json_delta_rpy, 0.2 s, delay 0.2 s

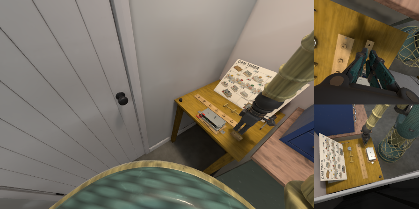R 534 -407 872, -2 -2 -100, -70 71 0, 8. Camera 130 14 1414, 69 12 -72, 17 -98 0

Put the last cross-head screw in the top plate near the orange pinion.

{"arm": {"position": {"x": 34.9, "y": 29.9, "z": 9.8}, "rotation": {"roll": -0.1, "pitch": 0.0, "yaw": 13.0}, "grip": 0.06}}
